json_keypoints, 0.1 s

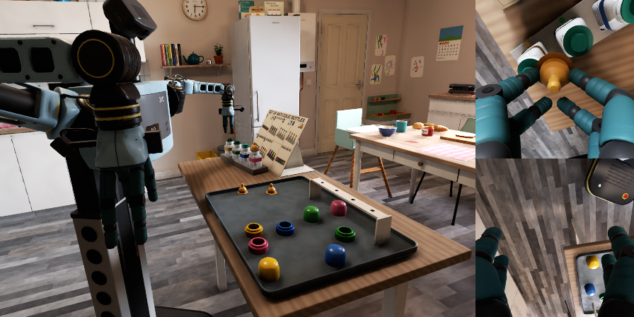R 291 -448 294, 0 0 -100, -34 94 0, 112, tips 19 -66 131, 19 66 131, -19 66 131, -19 -66 131. L 175 719 179, 1 -1 -100, 13 -99 1, 27, tips 18 21 131, 19 -22 131, -19 -11 128, -19 11 128. Base. Camera 527 -804 492, -19 94 -29, 98 19 -5
{"right": {"points": [290.6, -448.0, 413.6, 313.3, -510.4, 293.9, 268.6, -386.5, 293.4], "thumb": [18.6, -65.9, 131.1], "index": [18.6, 65.9, 131.1], "middle": [-18.6, 65.8, 131.2], "ring": [-18.6, -65.8, 131.2]}, "left": {"points": [174.4, 720.1, 298.7, 178.2, 695.7, 178.9, 171.9, 742.6, 178.5], "thumb": [18.2, 21.4, 130.6], "index": [18.6, -22.1, 131.2], "middle": [-18.6, -10.6, 128.1], "ring": [-18.6, 10.5, 128.2]}, "base": [0.0, 0.0, 0.000]}

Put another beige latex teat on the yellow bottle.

{"right": {"points": [290.7, -447.9, 413.7, 313.3, -510.3, 293.9, 268.6, -386.4, 293.4], "thumb": [18.6, -65.8, 131.2], "index": [18.6, 65.7, 131.2], "middle": [-18.6, 65.7, 131.2], "ring": [-18.6, -65.7, 131.2]}, "left": {"points": [148.5, 751.2, 276.4, 152.0, 735.5, 156.4, 145.2, 767.4, 156.5], "thumb": [18.2, 14.2, 128.8], "index": [18.6, -11.4, 128.3], "middle": [-18.6, -10.5, 128.2]}, "base": [0.1, 0.0, 0.000]}
